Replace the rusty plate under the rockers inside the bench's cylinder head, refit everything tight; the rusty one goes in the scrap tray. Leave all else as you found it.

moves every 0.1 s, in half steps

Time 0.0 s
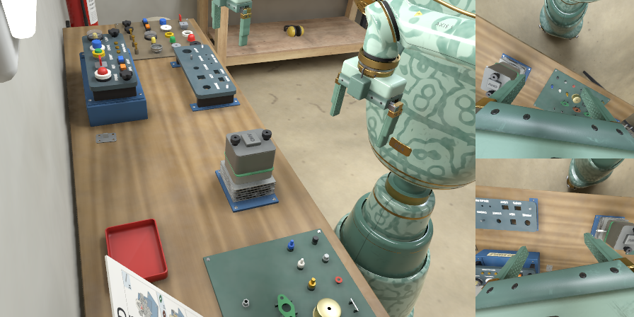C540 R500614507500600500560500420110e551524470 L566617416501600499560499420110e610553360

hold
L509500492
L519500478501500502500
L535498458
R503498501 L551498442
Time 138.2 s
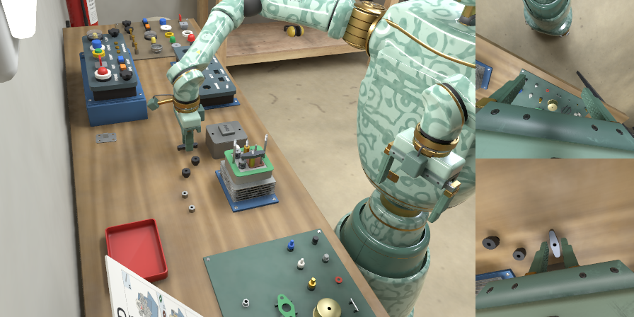C540 R475680474500600500466500594026e512595529 L589638389500600500560500420110e640566340

R507420496
R516404487
R529400476
R539404465
R546410457
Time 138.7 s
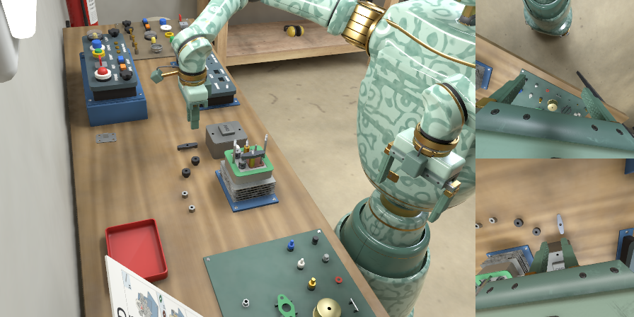C540 R480656470500600500466500594026e514585532 L589638389500600500560500420110e640566340

R553414453
R558418450e505454478
R565436443
R571458434
R576478426500502500500
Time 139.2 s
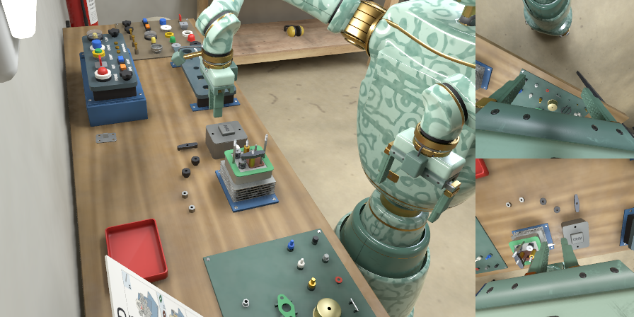C540 R496638455500600500466500594026e515575525 L589638389500600500560500420110e640566340

R578492422
R580498421
R579502424
R563524439
R538558463e491522461
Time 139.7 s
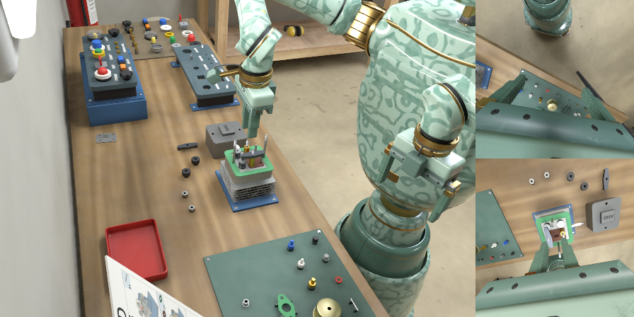C540 R516639436500600501467499594026e513574508 L589638389500600500560500420110e640566340

R516568485e491528472
R505554497
R502534499
R501522502
R501514502
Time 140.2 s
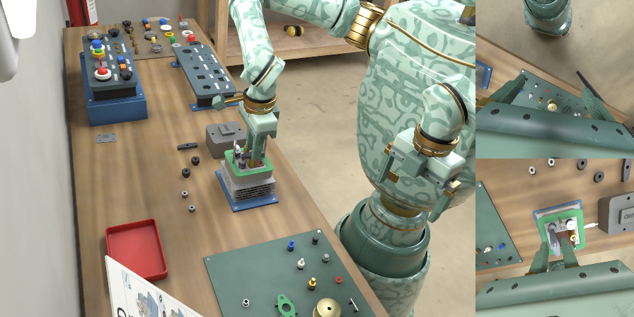C540 R518651434500600500467500594026e511579504 L589638389500600500560500420110e640566340

R498510501
R500506500
hold
hold
R500498500500498500475
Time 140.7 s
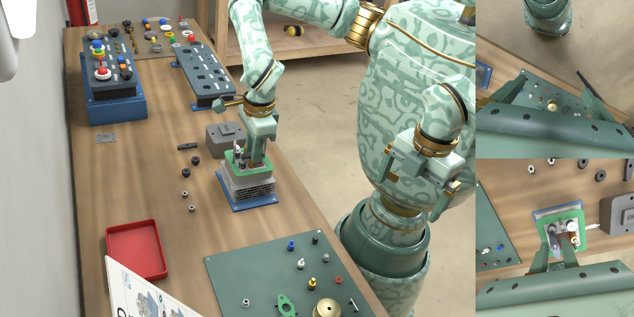C540 R518653434500600500467500594026e511580504 L589638389500600500560500420110e640566340

hold
hold
hold
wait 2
R501482502
R501462502
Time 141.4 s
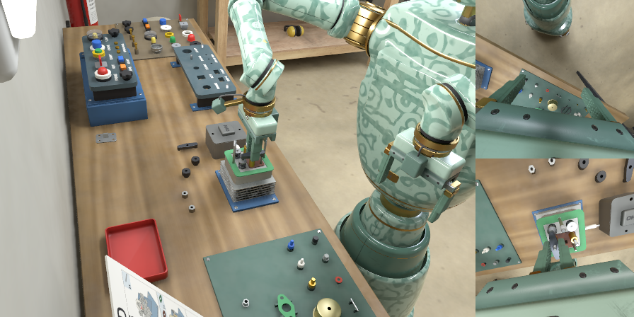C540 R518652434500600500466500594016e511579504 L589638389500600500560500420110e640566340

R500446500
R498440501
R484438508
R464444519
R437466532
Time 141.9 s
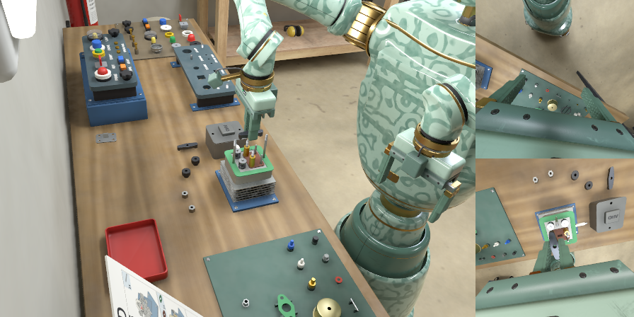C540 R514637436500600500466500594016e513573508 L589638389500600500560500420110e640566340

R416488544
R405500548
R403504550
R405516548
R409532544
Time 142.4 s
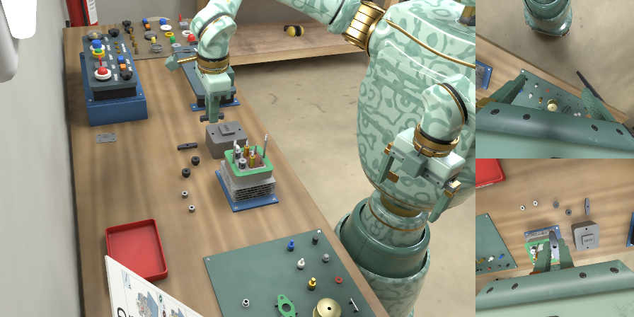C540 R490637448501600500466501594016e513575516 L589638389500600500560500420110e640566340

R419556537
R429572530
R434582527
R436584523
R442590521
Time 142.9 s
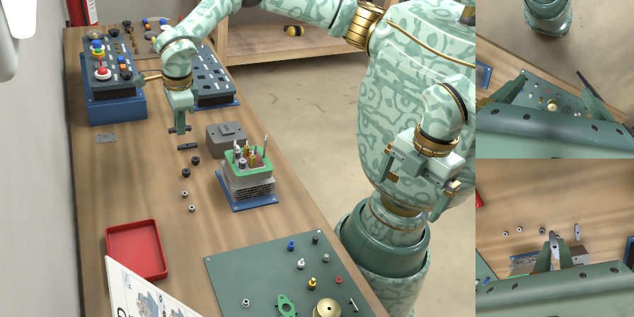C540 R471655456501600500466500594016e510585514 L589638389500600500560500420110e640566340

R452594518
R469598511
R484594505e496548479
R496574501e498536482
R502550499
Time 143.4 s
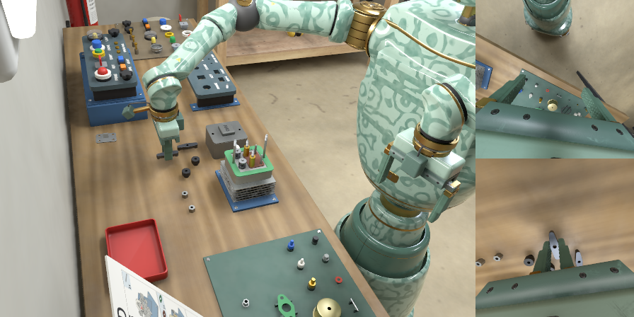C540 R463679458500600500466500594016e508598509 L589638389500600500560500420110e640566340

R504528499
R502514499
hold
R502504499
hold
hold
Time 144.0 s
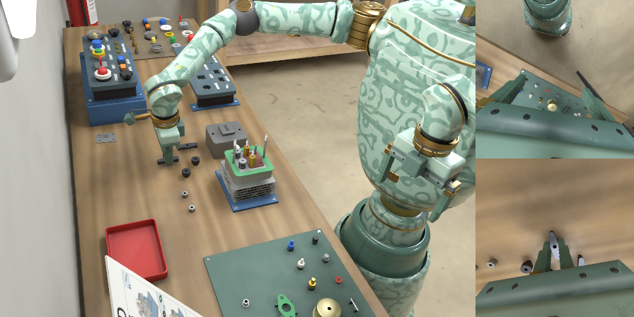C540 R463682458500600500466500594016e508600508 L589638389500600500560500420110e640566340

R500500500
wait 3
R500500500500500500510
hold
R502498499
R503486501
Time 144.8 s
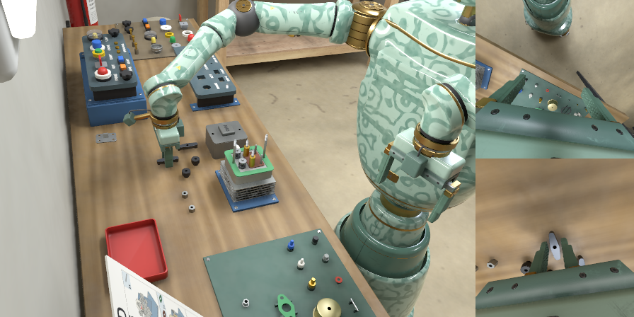C540 R463682458500600500466500594026e508600508 L589638389500600500560500420110e640566340

R503468501
R504442499
R508418497
R522404493
R538404485
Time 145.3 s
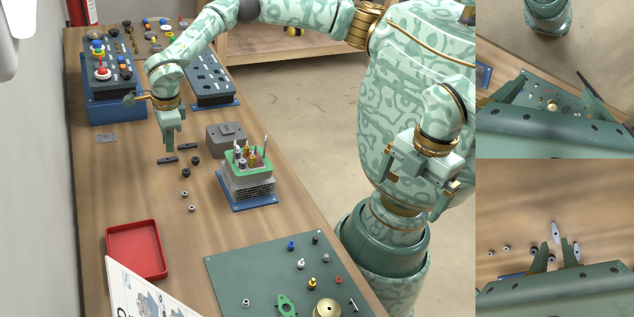C540 R465666457500600500466500594026e509591512 L589638389500600500560500420110e640566340

R552408480
R562414478502500499497
R570418475
R572422474
R581434473
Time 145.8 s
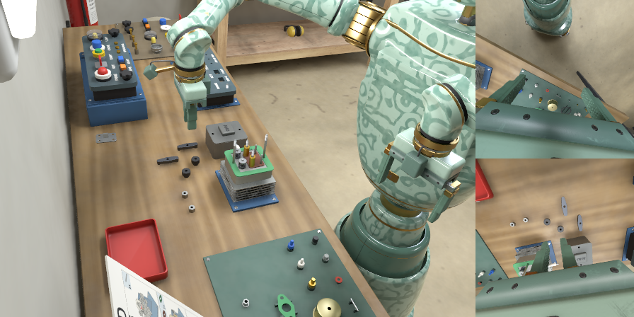C540 R481644452499600500466500594023e512579517 L589638389500600500560500420110e640566340

R592452473499500498500
R602474473
R606492475e505484497
R602510476
R594526479
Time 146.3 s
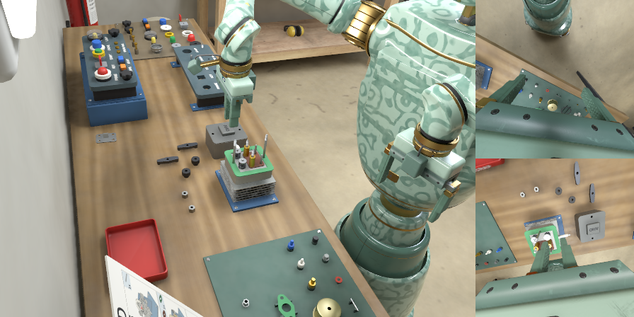C540 R506638445499600500466500594023e514574517 L589638389500600500560500420110e640566340

R565552486
R529574493
R506570498
R501550502
R501530502
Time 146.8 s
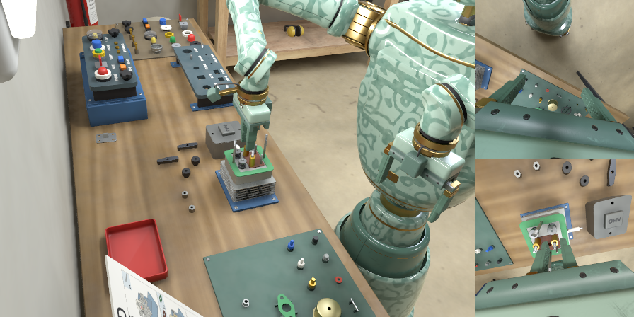C540 R514653443500600500466500594023e511580513 L589638389500600500560500420110e640566340

R503518501
R500512500
R500508500
R500504500
R501502502500500500478
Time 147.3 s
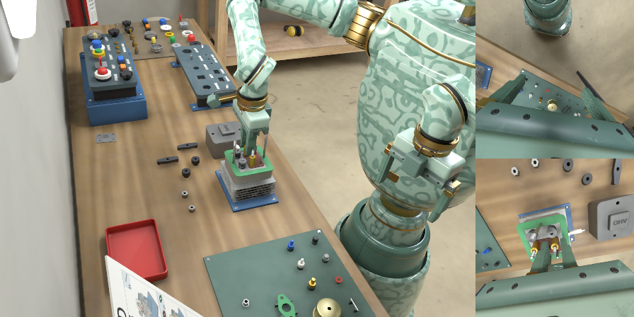C540 R514656443500600500466500594023e511582513 L589638389500600500560500420110e640566340

hold
hold
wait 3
R500484500
R500466500
R500446500
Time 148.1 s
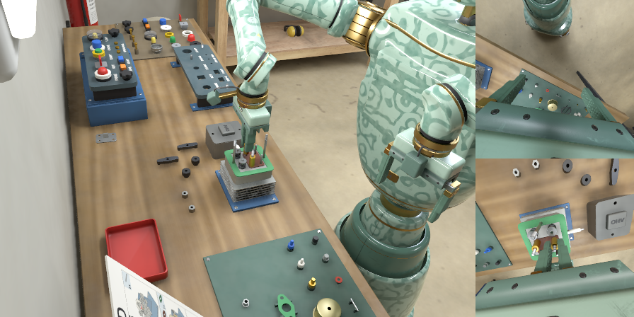C540 R514653443500600500466500594013e511581514 L589638389500600500560500420110e640566340

R501438502
R500434500
R496436498
R477442494
R453452490
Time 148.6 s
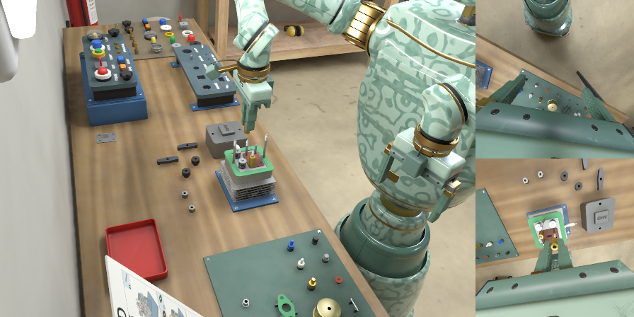C540 R513637443500600500466500594013e513573515 L589638389500600500560500420110e640566340

R423472486
R404490482
R396504480e497502459
R397516482
R407542487
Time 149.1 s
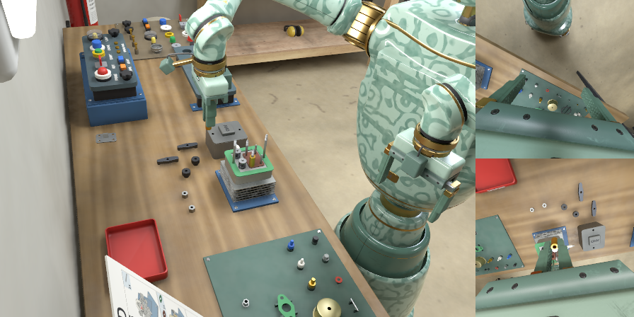C540 R489634438502600500466501594013e513573506 L589638389500600500560500420110e640566340

R421568490
R435588495
R446596498
R457602500
R466604499
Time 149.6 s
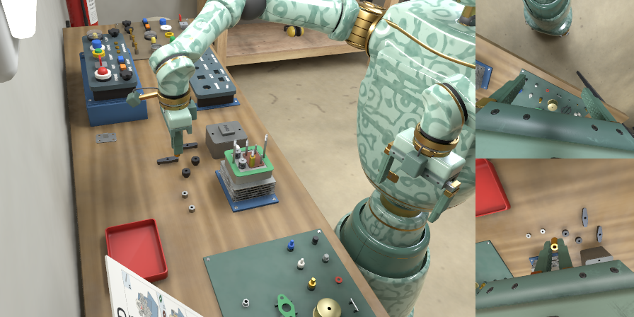C540 R472656436501600500466500594013e510587497 L589638389500600500560500420110e640566340

R478604500
R488598501
R496576501
R500552500
R503530501
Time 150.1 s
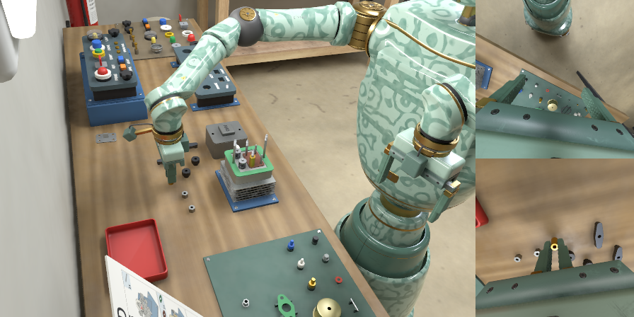C540 R469678436501600500466500594013e510600492 L589638389500600500560500420110e640566340

R503516501
hold
hold
hold
R500500500
hold
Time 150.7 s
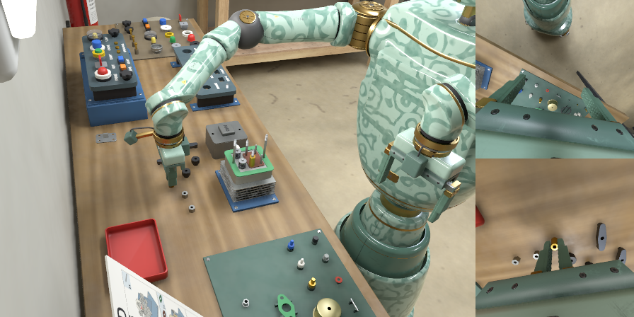C540 R469679436501600500466500594013e510601491 L589638389500600500560500420110e640566340

hold
hold
R501500502500500500510
hold
hold
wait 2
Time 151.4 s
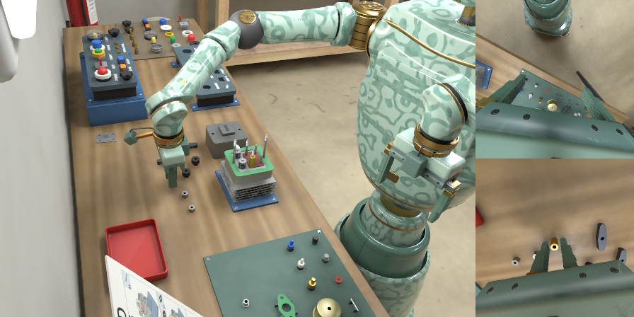C540 R469679436501600500466500594023e510601491 L589638389500600500560500420110e640566340

R502488499
R503474501
R504448502
R504422502
R514406500
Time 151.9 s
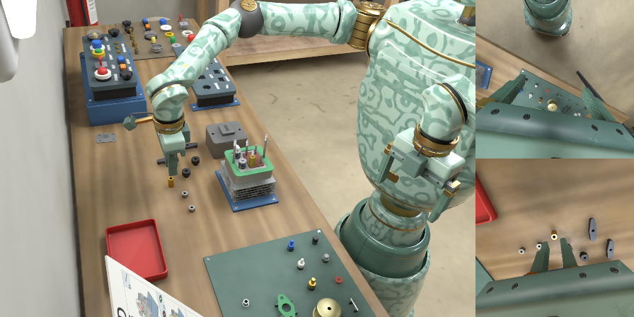C540 R469667436500600500466501594023e509595494 L589638389500600500560500420110e640566340

R527402501
R540402502
R548404504
R560414501
R572424500
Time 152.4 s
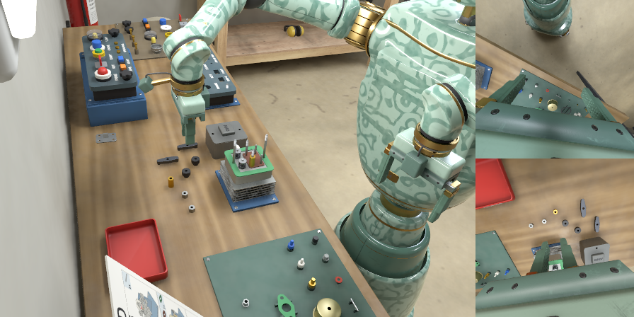C540 R482643437500600499466500594023e511580502 L589638389500600500560500420110e640566340

R587446498
R599470494
R607490491
R609498490
R600512491
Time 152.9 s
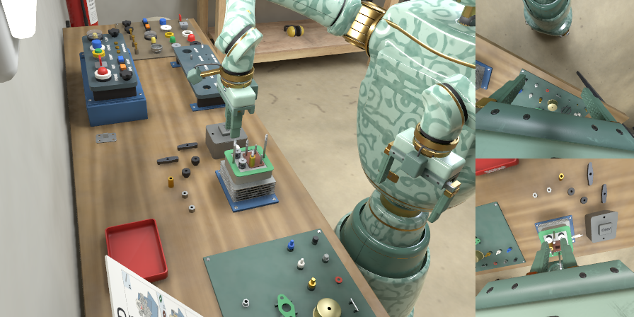C540 R507637435500600500466500594023e513574507 L589638389500600500560500420110e640566340

R588530492
R562554495
R528572498e491530487
R507568500
R503548501
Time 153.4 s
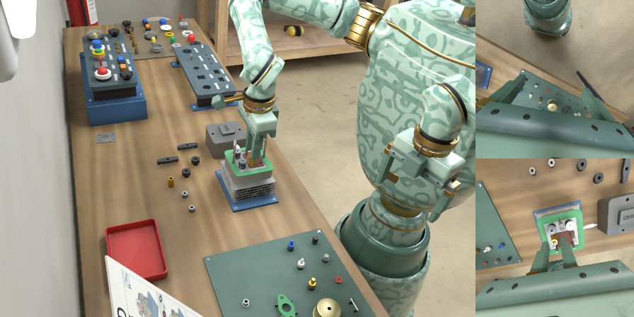C540 R517652434501600500466500594023e511579504 L589638389500600500560500420110e640566340

R503528501
R501516502
R500512500
R500508500
R500504500
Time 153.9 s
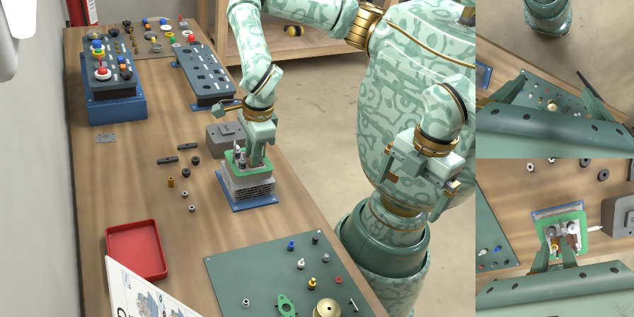C540 R517656434501600500466500594023e510582504 L589638389500600500560500420110e640566340

hold
R501500502500502500477
hold
hold
hold
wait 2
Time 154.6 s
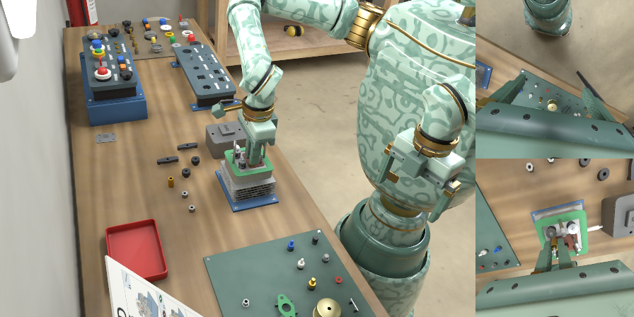C540 R518656434501600500467500594013e510582504 L589638389500600500560500420110e640566340

R500480500
R500460500
R500444500
R501438502
R500434500
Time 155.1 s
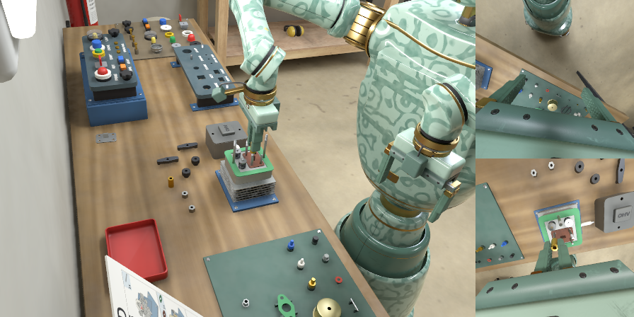C540 R517644434501600500467500594013e511577505 L589638389500600500560500420110e640566340

R499436506
R498442530
R495454558
R493474587
R492490604
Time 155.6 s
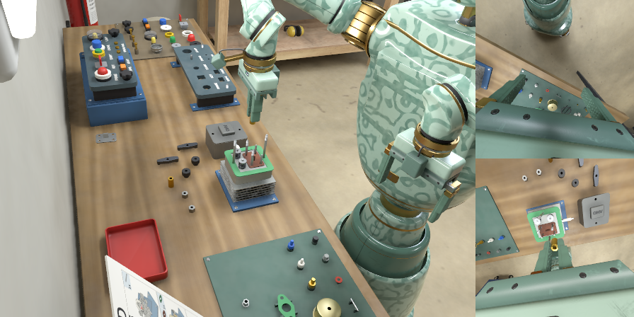C540 R516633448500600499466501594013e514572518 L589638389500600500560500420110e640566340

R490500612
R491506614
R494520610
R495538604
R495558594
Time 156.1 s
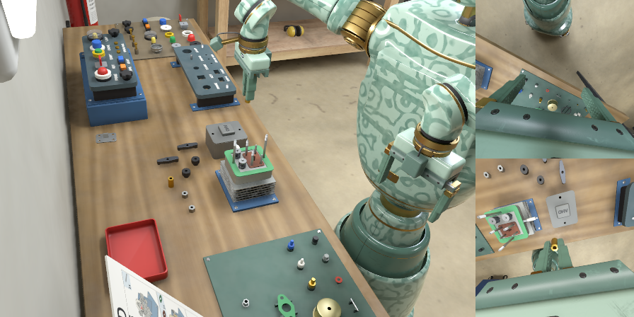C540 R514638476500600499467501594013e522582546 L589638389500600500560500420110e640566340

R494570585
R496576582502498499500
R497578579
R498584573500500500500
R498588566
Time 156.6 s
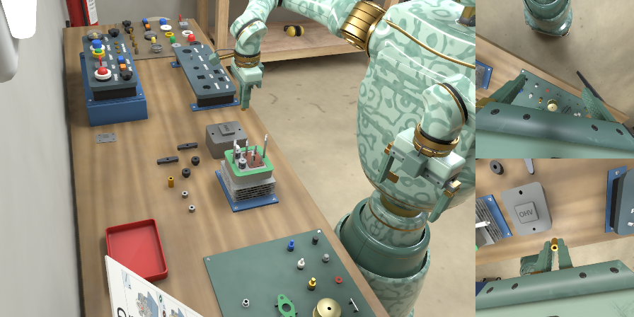C540 R512659496501600499466501594013e534600563 L589638389500600500560500420110e640566340

R499594546e530526528
R500594526e507504507
R501574512
R499550503
R500528500
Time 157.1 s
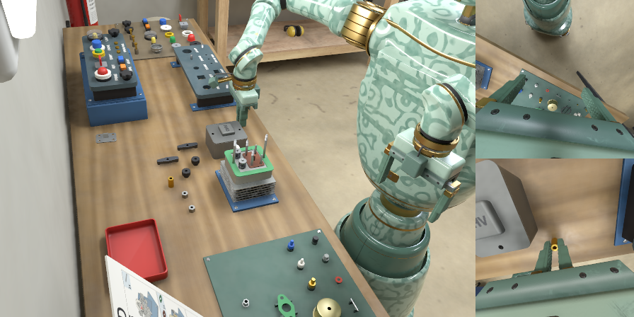C540 R512679501501600500466500594013e537603566 L589638389500600500560500420110e640566340

R503516501
hold
hold
hold
R500500500500500500500
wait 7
R500500500500500500510
